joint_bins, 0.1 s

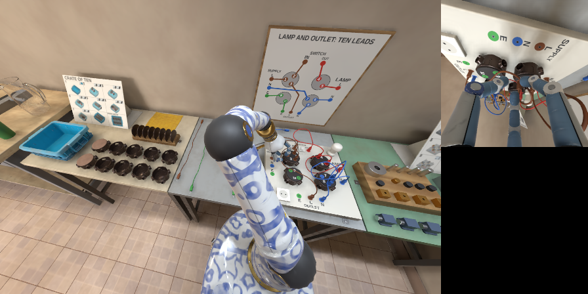R joints -60 42 -61 112 1 46 22, 483 -45 125, 4 -57 -82, 95 -23 21, 24, tips 0 -20 147, 17 10 146, -17 10 147. Torso joints 518. Base. Head 12 52. Camera 14 166 716, 61 12 -78, 20 -98 0

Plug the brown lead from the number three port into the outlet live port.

137 129 140 119 121 127 104 43 128 128 128 128 128 128 128 128 128 129 128 128 128 128 128
